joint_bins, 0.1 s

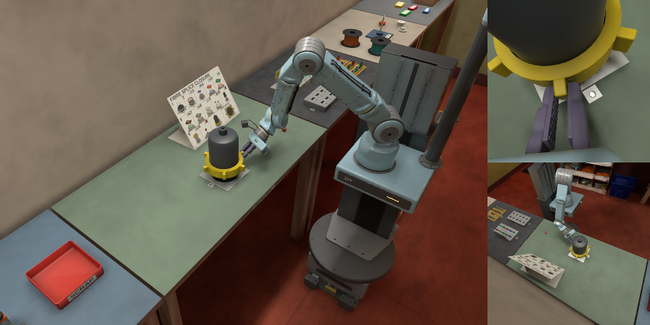R joints 54 45 -17 126 107 67 1, 359 -435 68, 76 -31 -57, -38 -93 0, 11. Torso joints 518. Camera 1303 264 1040, -61 -45 -66, -60 80 0

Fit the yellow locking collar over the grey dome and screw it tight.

120 127 126 135 148 127 126 0 128
